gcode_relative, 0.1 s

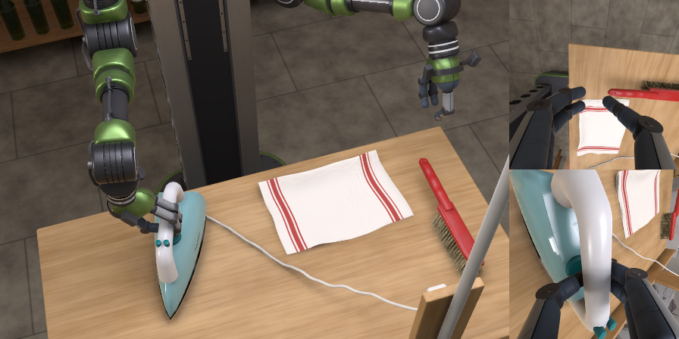R 474 -199 117, 16 57 -81, 22 78 59, 0, tips 0 -4 141, 12 2 143, -12 2 142. L 387 412 183, 0 1 -100, 100 0 0, 24, tips 0 21 146, 12 -20 147, -12 -20 147. Camera 1277 -198 1299, -60 13 -79, 28 96 -5

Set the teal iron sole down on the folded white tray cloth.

T1 G91 G1 X0.1 Y2.1 Z2.9 A-0.3 B-0.1 C-0.5 S0.0
T2 G91 G1 X0.0 Y0.0 Z0.0 A0.0 B0.0 C0.0 S23.9
